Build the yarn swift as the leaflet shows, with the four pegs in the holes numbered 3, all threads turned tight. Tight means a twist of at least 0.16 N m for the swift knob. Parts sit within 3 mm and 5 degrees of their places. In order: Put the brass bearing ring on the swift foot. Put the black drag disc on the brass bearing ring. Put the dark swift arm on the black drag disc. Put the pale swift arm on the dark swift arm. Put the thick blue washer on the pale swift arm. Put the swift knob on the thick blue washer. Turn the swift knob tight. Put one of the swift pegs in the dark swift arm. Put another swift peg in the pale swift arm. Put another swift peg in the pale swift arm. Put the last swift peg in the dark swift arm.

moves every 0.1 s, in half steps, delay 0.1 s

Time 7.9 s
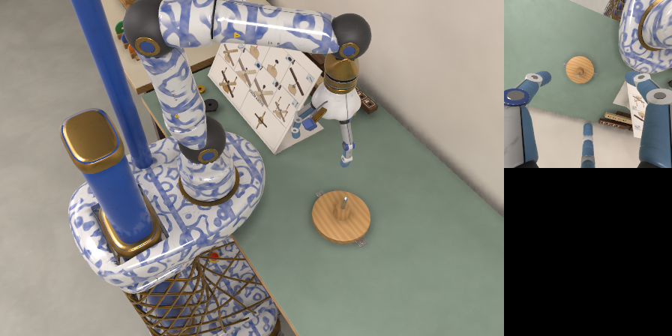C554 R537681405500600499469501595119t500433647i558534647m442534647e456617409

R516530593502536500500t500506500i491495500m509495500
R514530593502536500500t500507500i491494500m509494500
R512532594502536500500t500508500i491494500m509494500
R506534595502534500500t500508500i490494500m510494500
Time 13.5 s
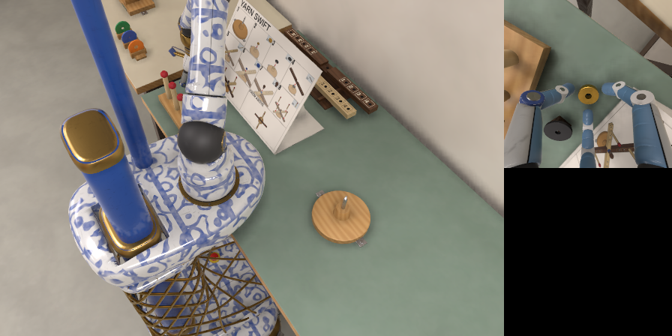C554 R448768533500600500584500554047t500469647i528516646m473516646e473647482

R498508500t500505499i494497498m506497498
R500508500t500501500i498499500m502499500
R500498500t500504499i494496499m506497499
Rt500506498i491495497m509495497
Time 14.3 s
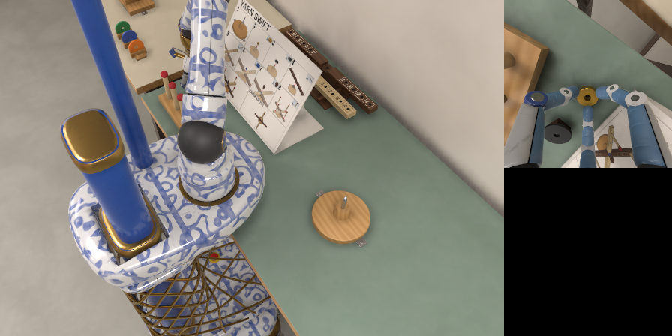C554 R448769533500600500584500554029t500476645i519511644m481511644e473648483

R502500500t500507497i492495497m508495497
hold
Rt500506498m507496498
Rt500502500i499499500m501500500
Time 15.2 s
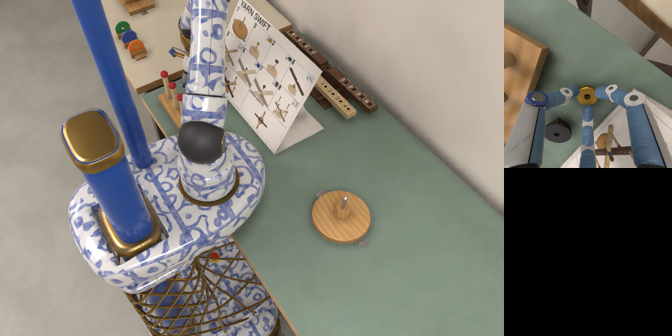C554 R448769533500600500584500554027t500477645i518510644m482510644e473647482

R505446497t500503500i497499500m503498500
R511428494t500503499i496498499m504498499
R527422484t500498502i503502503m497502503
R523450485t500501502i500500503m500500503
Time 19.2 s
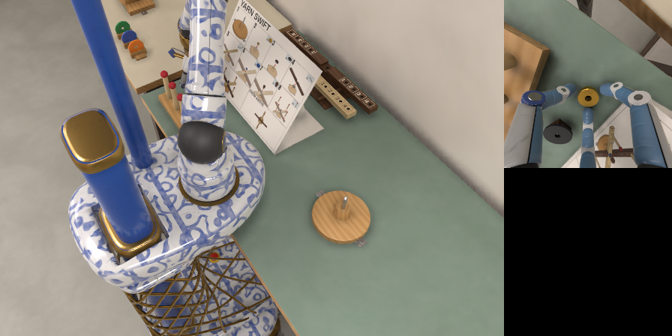C554 R448770533500600500584500554043t500471646i526515647m474515646e472648483

Rt500504500
Rt500504500i496497500m504498500
Rt500504500i496497500m504498500
Rt500504500i496497500m504498500
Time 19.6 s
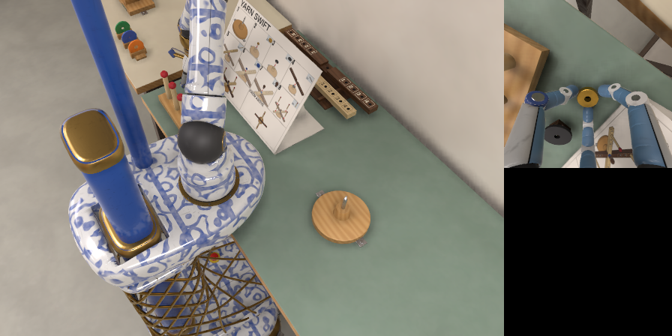C554 R448770533500600501584500554035t500475646i522513647m478513646e472647483

R500504498t500504500i496497500m504497500
Rt500501500i499499500m501499500
R500504498t500504498i494497497m506496497
Rt500508496i489494494m511493494
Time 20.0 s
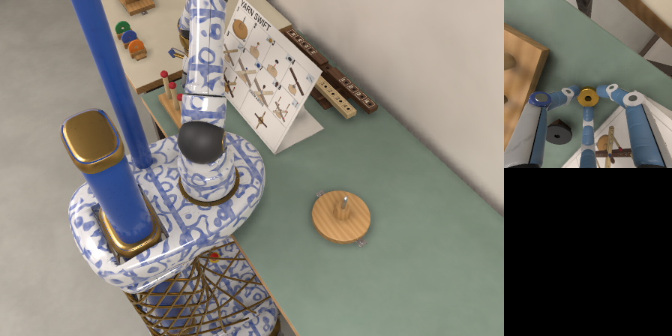C554 R448769533500600501584500554031t500477647i520512647m479512647e472647483

Rt500511495i486492493m514491493
Rm513492494
hold
hold
R500486500
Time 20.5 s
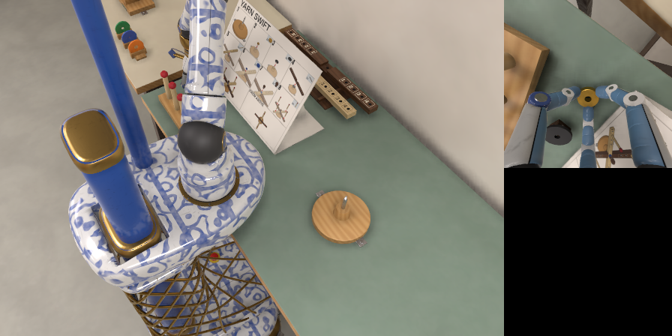C554 R448770533500600500584500554028t500478646i519511646m481512646e472648483

R500466500
R503442497
R509422494
R520410487
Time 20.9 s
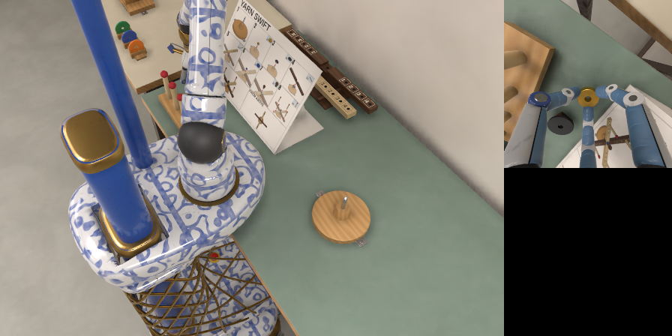C554 R448763533500600500584500554028t500478646i519511646m481512646e473643479

R534410478
R552424464
R568440454
R577458448
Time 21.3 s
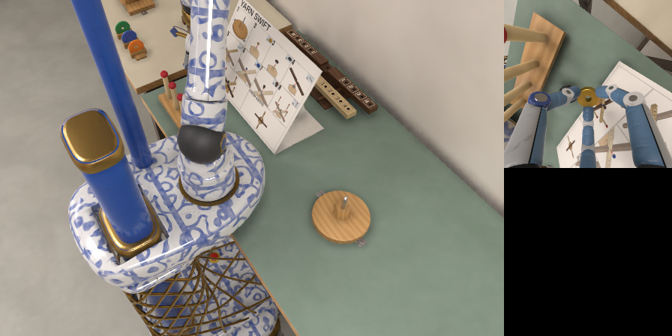C554 R455744528500600501584500554028t500478646i519511646m481512646e476632466

R584474443
R585486438
R584490436
R582492433
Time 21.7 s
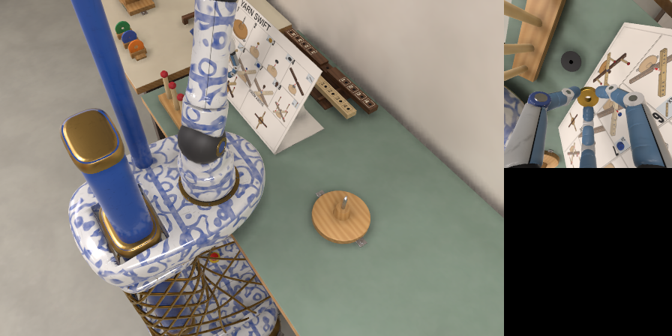C554 R476737514499600501584500554028t500478646i519511646m481512646e481623449

R576492428
R574492424
R571492423
R566492420
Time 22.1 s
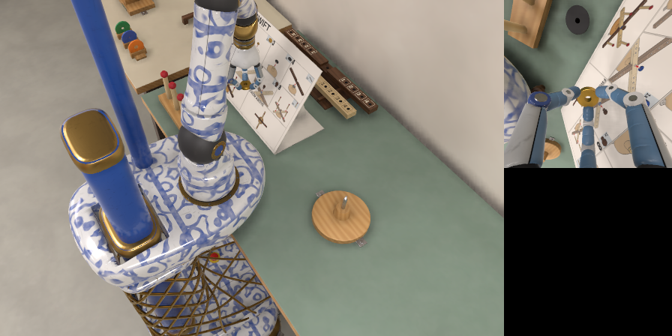C554 R491736500499600501584500554028t500478646i519511646m481512646e481620440

R562492417
R559490413
R556490412
R554492410
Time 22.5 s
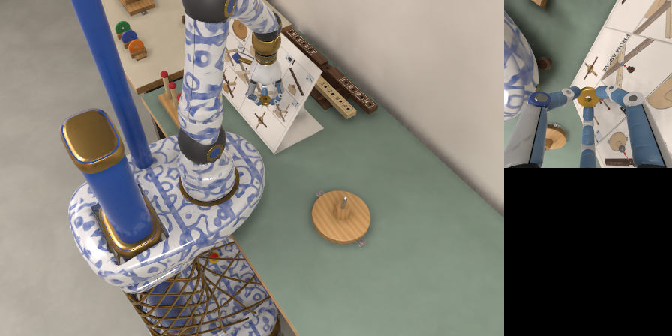C554 R506734482499600501584500554028t500478646i519511646m481512646e477617429

R554492410
R554492410
R556492412m512491495
R556492412500500498500
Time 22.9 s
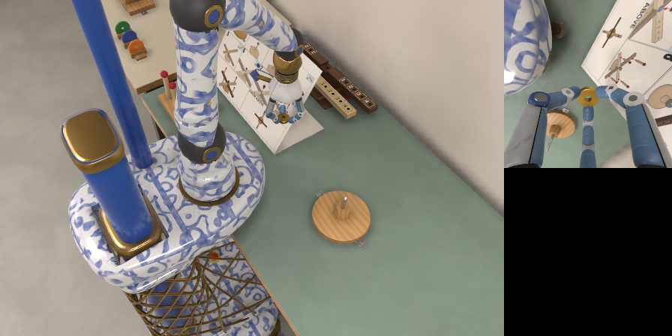C554 R518733463499600501584500554028t500478646i519511646m481512646e473616422

R556492410
R556492410
R556494412
R556494412
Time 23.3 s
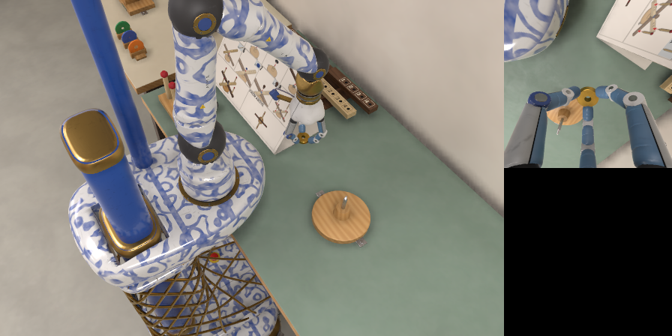C554 R531731443500600501584500554028t500478646i519511646m480511646e474616420

R556492410
R556492410
R556494412
R555498414
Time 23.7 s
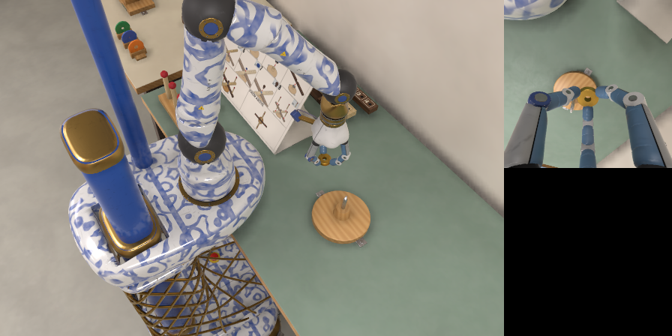C554 R544729424500600501584500554028t500478646i519511646m480511646e480617418

R550504421
R537510443i488493495m513492493
R521512467
R511508485
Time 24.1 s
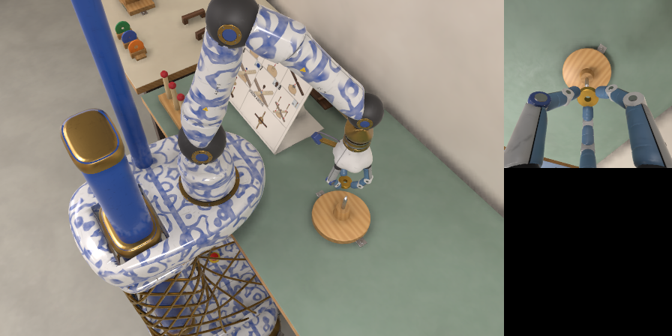C554 R554730408499600501584500554028t500478646i519511646m480511646e490619416

hold
hold
R500500500
hold
hold
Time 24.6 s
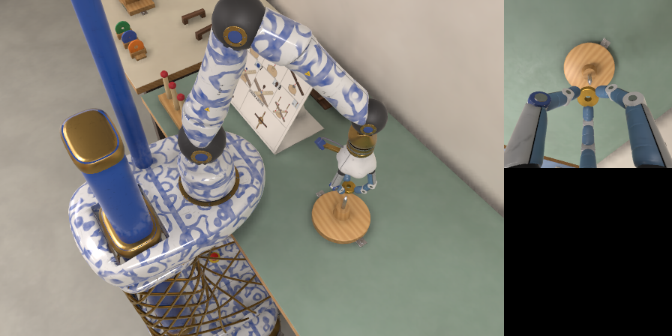C554 R556731406500600500584500554028t500478646i519510646m481511646e492620416

hold
R500516502
R503532503
R503544503498500498500
R501548504
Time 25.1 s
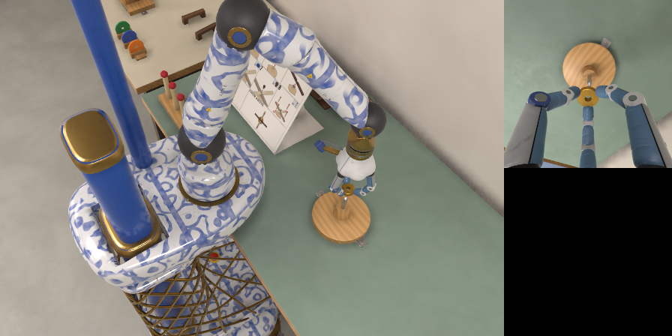C554 R556735406500600500584500554028t500478646i519510646m481511646e495621416

R498540502
R500528500
R500522500
R500520500e514506491
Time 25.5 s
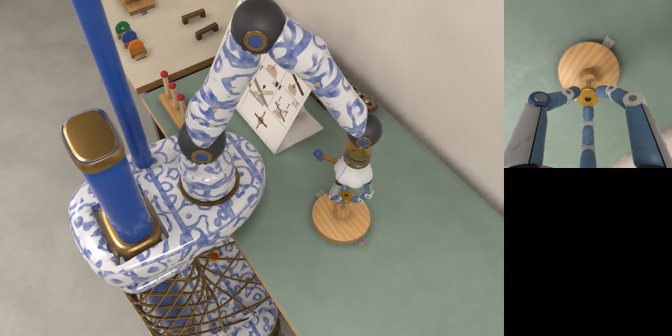C554 R556745407500600499584500554028t500478646i519510646m481511646e502623416

R500520500
R498522500
R498522500
R500520500
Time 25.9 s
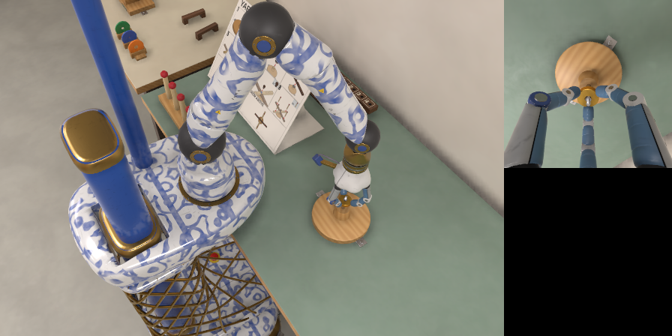C554 R556749407501600499584500554028t500478646i519510646m481512646e504624415

R500520500
R500520500m511491494
R500520500
R500518500
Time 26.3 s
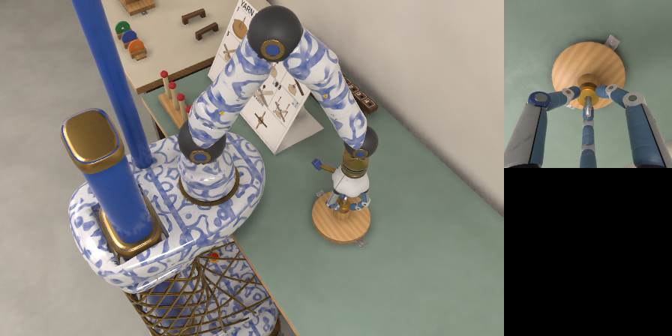C554 R556754407501600499584500554028t500478646i519510646m481511646e508626415

R500510498
hold
hold
Rm513494494
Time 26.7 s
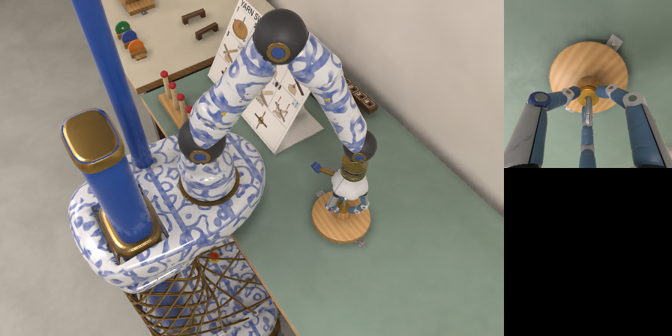C554 R556756407501600499584500554028t500479646i519511646m480509646e510627415

R500500500t500506498i492496497m508497497
Rt500501500i499499500m501499500
Rt500499500i501500500m499500500
Rt500498500i501501500m499500500
Rt500498500i502501500m498501500
Rt500497500m498501500
Rt500494500i505503500m495504500
hold
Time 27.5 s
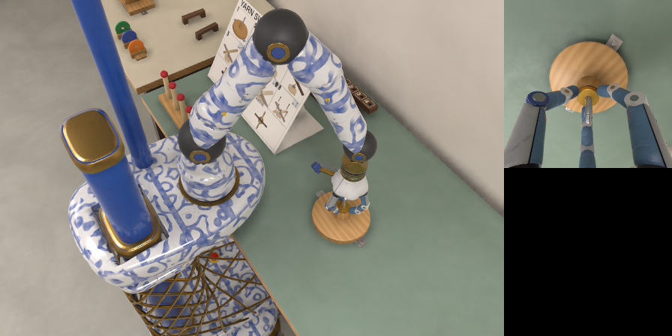C554 R556756407501600499584500554034t500475646i522512647m478511646e510627415

hold
Rt500498500m499502500
hold
hold
R500486500
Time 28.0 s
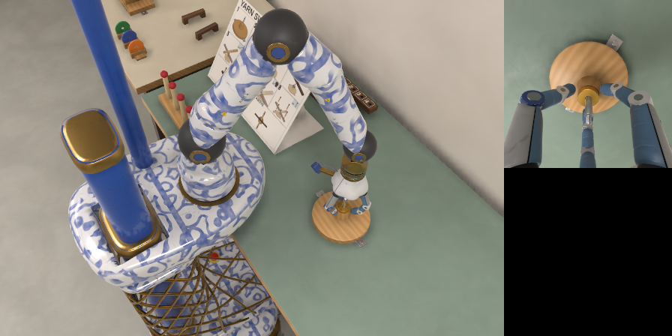C554 R556756407501600499584500554044t500470646i526515647m474515646e510627415

R500470500
R498456500
R500446502t500497500i503502499m497502500
R501428504500502500500t500491500i508505499m492505500
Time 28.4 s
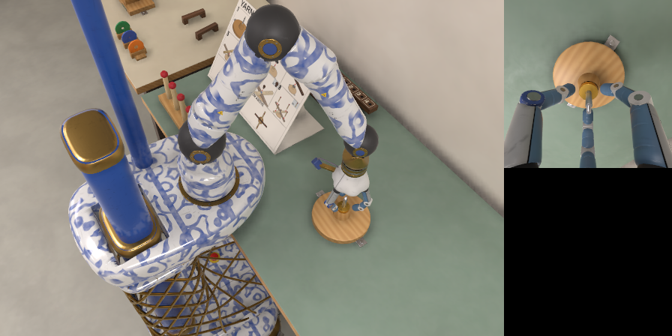C554 R556749407501600499584500554045t500470646i526515647m474515646e503624415

R494416511500506502500t500487500i511507500m489507500
R476430538500508502500
R459454566500510500500
R448474581500512502500
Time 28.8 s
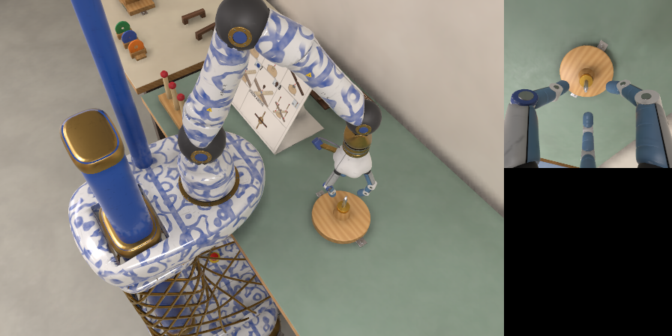C554 R554734411501600499586500551066t500458646i535521647m465521646e491619417

R445486584500512502500
R443496586500512502500
R444500588502510502500
R444500588502510502500
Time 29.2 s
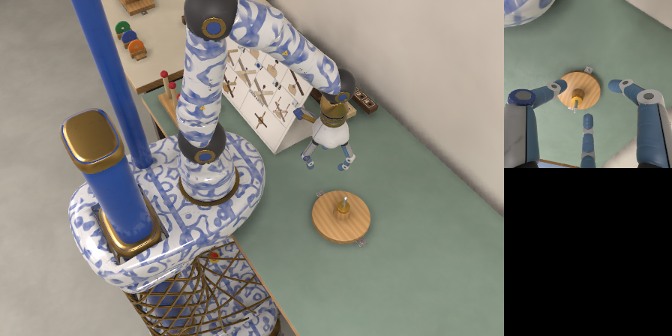C554 R540731431501600499591500542071t500456646i537522647m463522646e477616419

R443500586500512502500
R445500586500512502500
R445502586502510502500
R444502588502510502500
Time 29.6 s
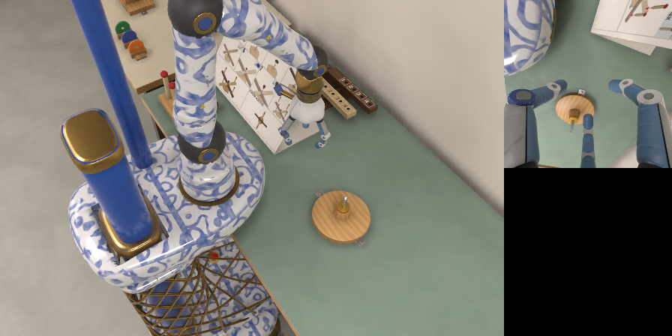C554 R529730447501600498594500535071t500456646i537522647m463522646e473616420

R444500588502512502500
R444500588502512502500
R443500586502512502500
R441502585502512502500
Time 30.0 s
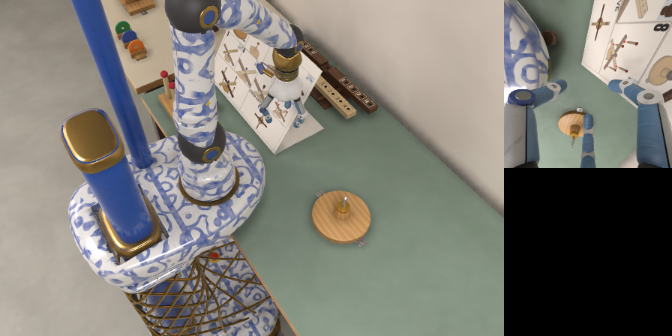C554 R516730466501600499596499526071t500456646i537522647m463522646e472616422

R438502581502510502500
R434500580502510502500
R429500577502512502500
R424502572502512502500
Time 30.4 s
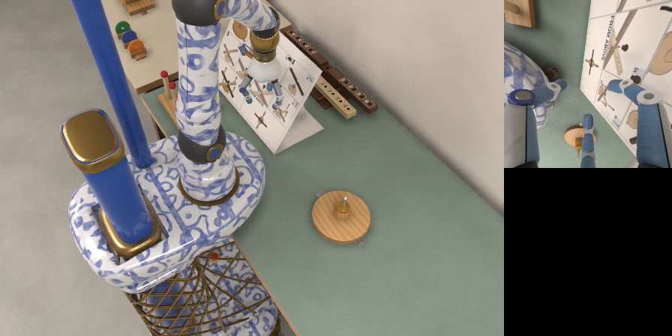C554 R502730484501600499598499518071t500456646i537522647m463522646e474617428

R420502567502510502500
R415502562502510502500
R412504558502512502500
R413512552500512502500
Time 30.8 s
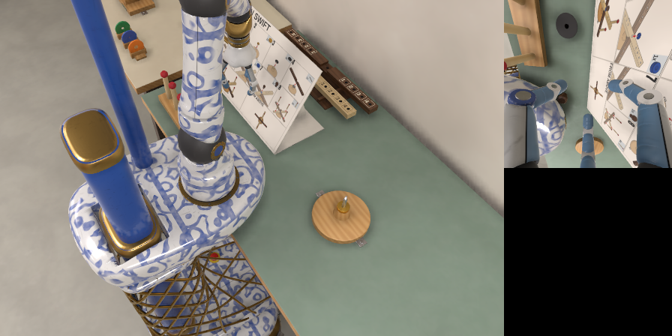C554 R484731498501600499600499510071t500456646i537522647m463522646e476618435

R414526547500512502500
R425548543502512502500
R440568534502510502500
R462582521500510502500
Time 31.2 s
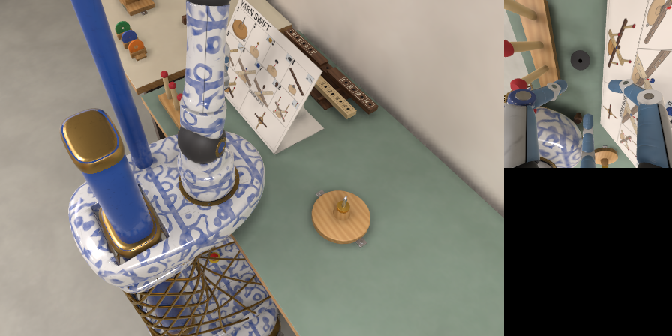C554 R466736509501600499600499500071t500456646i537522647m463522646e477622448

R478584511502510502500e510536565
R491566504502508502500
R496544499
R500522498502502500500
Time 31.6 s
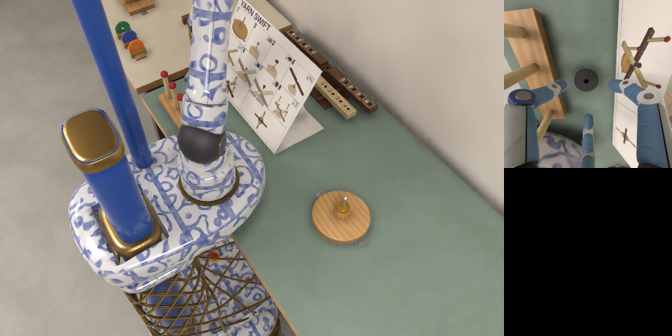C554 R460754512500600499600500493071t500456646i537522647m463522646e478630463

hold
hold
hold
hold
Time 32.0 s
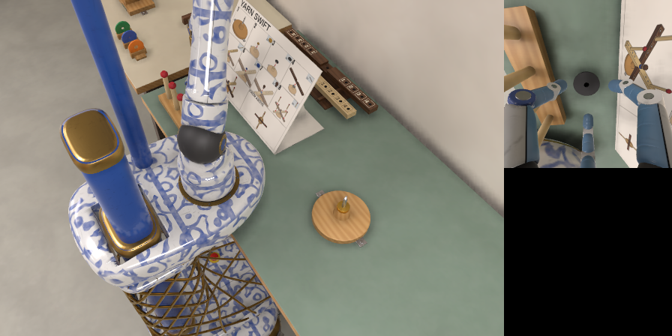C554 R459756512500600500600500492071t500456646i537522647m463522646e478631463

R498516500
R496530499
R496534499
R496530499
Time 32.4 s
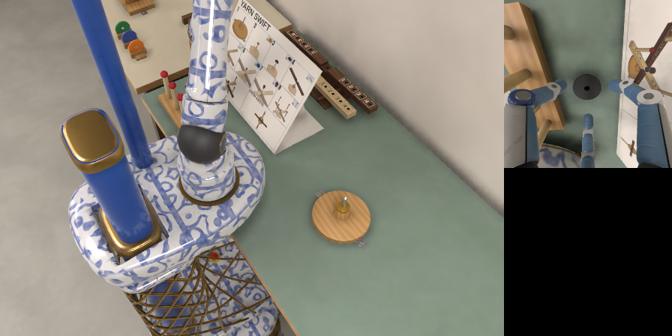C554 R459760512500600500600500492071t500456646i537522647m463522646e478632466

R498518498
hold
hold
hold
hold
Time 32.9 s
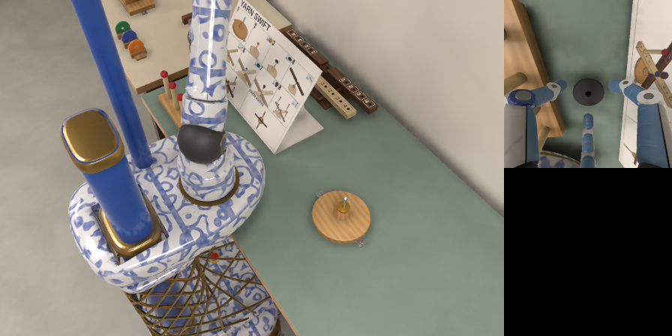C554 R458764512500600500600500492071t500456646i537522647m463522646e477634469

R502508500
R502518498
R500520498
R500514500
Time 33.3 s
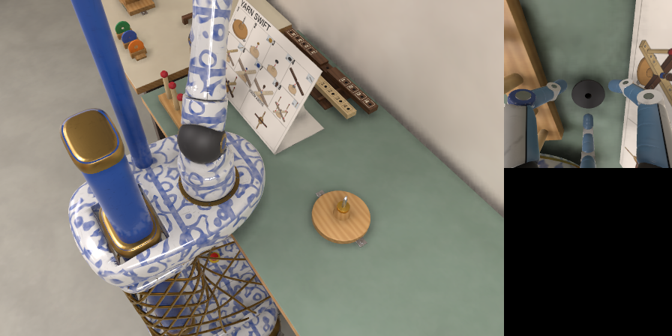C554 R459767511500600500600500492071t500456646i537522647m463522646e476636471

R500508500
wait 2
Rt500502500i498498500m502498500
Rt500505500i496497500m504497500
hold
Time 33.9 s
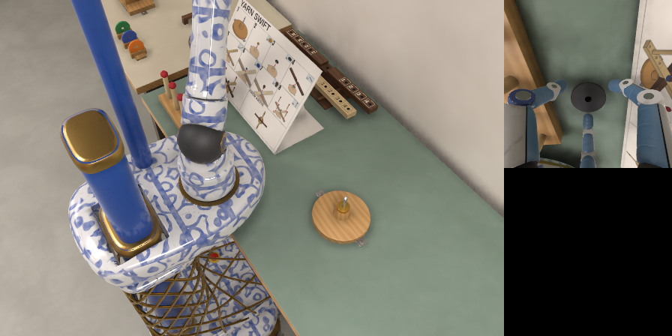C554 R459768511500600500600500492071t500456646i537522647m463522646e476637472

Rt500505500i495497500m504498500
Rt500505500i495498500m504498500
Ri495498500m504498500
Rt500504500i495497500m504498500
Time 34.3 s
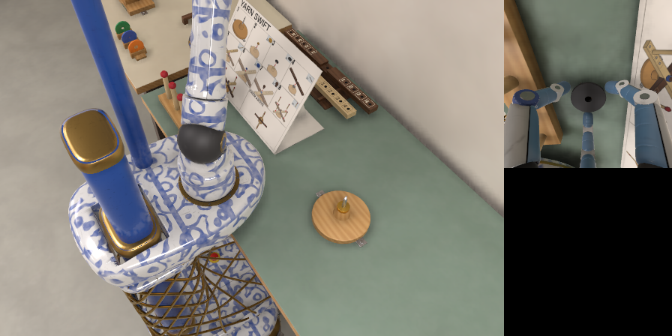C554 R459768511500600500600500492057t500463646i531518647m468519646e476637472

Rt500504500i496497500m504498500
Rt500504500i496497500m504498500
Rt500501500i498499500m504498500
Rt500502499i496498498m503498499
